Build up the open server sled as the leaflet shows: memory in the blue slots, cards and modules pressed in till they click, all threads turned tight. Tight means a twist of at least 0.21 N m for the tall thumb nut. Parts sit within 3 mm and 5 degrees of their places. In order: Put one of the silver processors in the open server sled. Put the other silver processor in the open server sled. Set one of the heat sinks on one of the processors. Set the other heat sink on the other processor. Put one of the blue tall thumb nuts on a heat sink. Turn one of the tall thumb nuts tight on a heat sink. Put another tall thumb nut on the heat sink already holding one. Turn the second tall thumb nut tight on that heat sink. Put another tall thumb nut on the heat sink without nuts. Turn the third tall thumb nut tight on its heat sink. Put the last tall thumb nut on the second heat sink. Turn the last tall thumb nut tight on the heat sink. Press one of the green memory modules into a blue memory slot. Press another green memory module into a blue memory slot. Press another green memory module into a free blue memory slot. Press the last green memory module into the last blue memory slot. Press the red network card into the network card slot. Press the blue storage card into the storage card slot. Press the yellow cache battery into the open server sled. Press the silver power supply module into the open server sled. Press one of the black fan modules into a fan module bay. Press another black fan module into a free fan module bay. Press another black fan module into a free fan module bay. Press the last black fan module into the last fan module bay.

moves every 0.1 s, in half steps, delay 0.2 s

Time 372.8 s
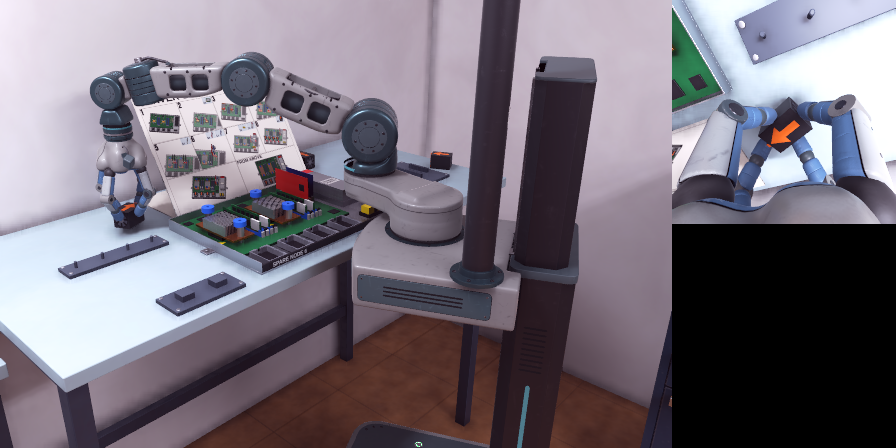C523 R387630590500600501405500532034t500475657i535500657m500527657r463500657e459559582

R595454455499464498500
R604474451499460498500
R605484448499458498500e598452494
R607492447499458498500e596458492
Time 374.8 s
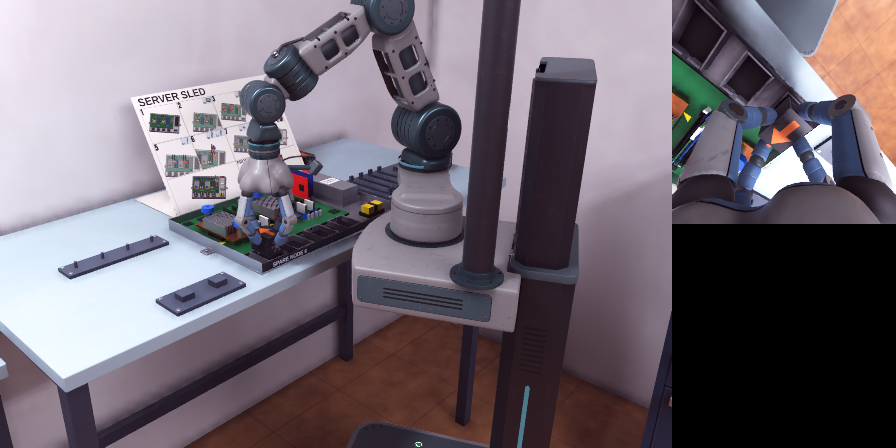C523 R467629549499600500430500428034t500475657i535500657m500527657r463500657e523525573

Ri474498489r526499489
Ri474498489r526499489
R499504498i474498489r526498489
R499508498i474498489r526498489
R500510500i474498489r526498489
R498510501i474498489r526498489
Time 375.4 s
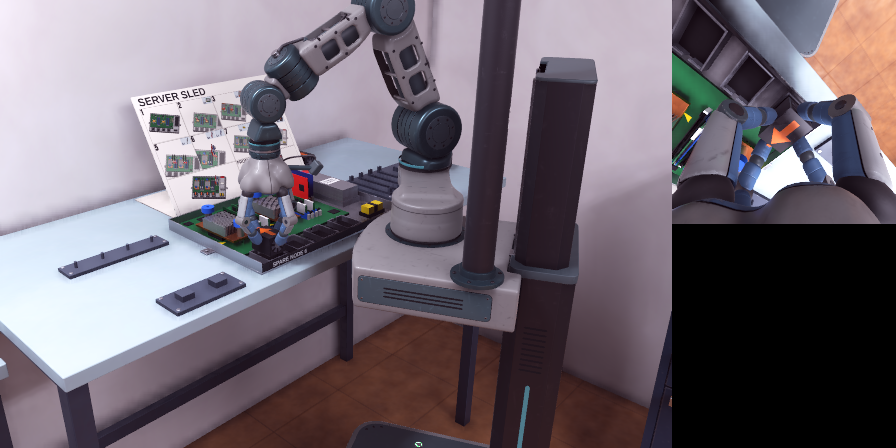C523 R467629549499600500430500428034t500475657i535500657m500527657r463500657e523525573

R498510501i474498489r526498489
R500510500i474498489r526498489
R502510499i474498489r526498489
R502510499i474498489r526498489
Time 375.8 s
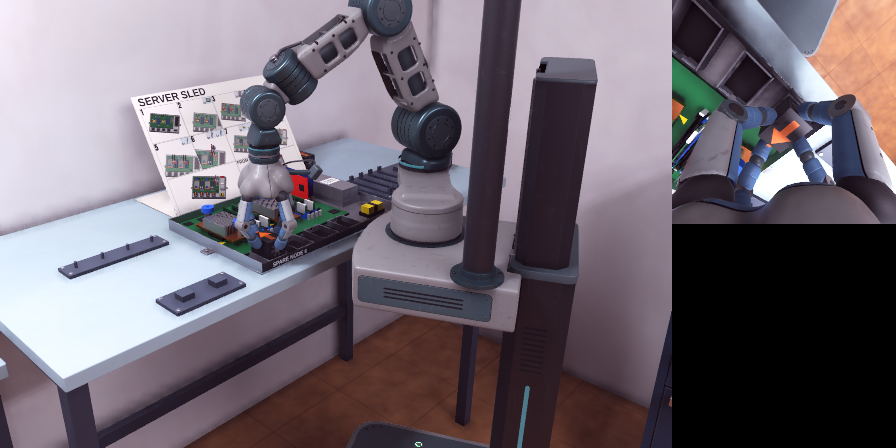C523 R467632549499600500430500428034t500475657i535500657m500527657r463500657e522526573

R500508500i474498489r526498489
Ri474498489r526498489
Ri474498489m501475487r526498489
Ri474498489m501475487r526498489
